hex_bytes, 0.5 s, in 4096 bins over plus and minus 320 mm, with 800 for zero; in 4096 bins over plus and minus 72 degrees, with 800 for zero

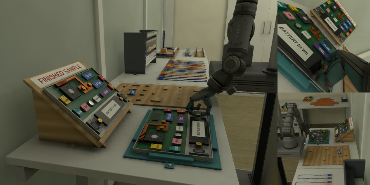R 216 340 791, 0 100 0, -97 0 24, 9, tips 16 25 90, 15 54 92, 6 38 58. Base. Camera 1124, 0 30 95, 100 1 0

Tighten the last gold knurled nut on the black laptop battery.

800800800800800800FA77C382C8008337CE7FE800800800800800800
